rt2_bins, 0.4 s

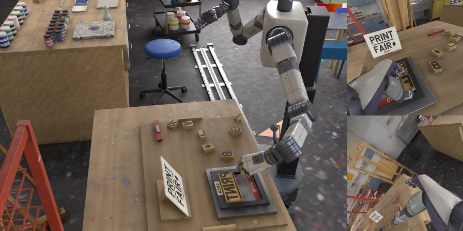R 436 -72 360, 10 98 -14, 93 -15 -35, 96, tips 15 -12 123, 21 106 124, 4 106 125, -13 107 122, -28 104 102. L 193 737 83, 12 -41 -90, -96 -27 0, 29, tips 15 -16 124, 15 -76 126, 6 -45 63, -11 -43 56, -22 -42 51. Base. Camera 292 1808 1092, 14 -80 -58, -99 -16 -2

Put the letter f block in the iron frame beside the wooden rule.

0 128 128 128 128 128 128 0 128 128 128 128 128 128 128 128 128 128 128 128 128 128 128 128 128 116 129 128 128 218 128 128 128 128 128 128 128 128 128 128 128 128 128 128 128 128 128 128
